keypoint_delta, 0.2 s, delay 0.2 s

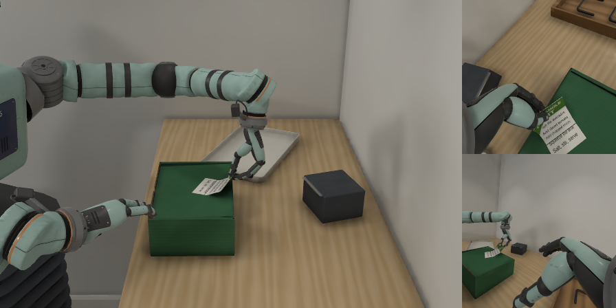R -181 523 833, 11 67 73, 91 -36 20, 81, tips 13 -11 103, 18 89 104, 3 90 105. L 9 630 1213, -67 74 -6, -72 -63 29, 0, tips 13 -36 103, 17 -46 104, 3 -44 105. Base. Camera 1627, 0 43 90, 100 0 0

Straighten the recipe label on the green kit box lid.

R500500500499500500499500500t500499500i500500501m500500500 L483469508499500499499500499t499495498i500502499m500504498 B500500500
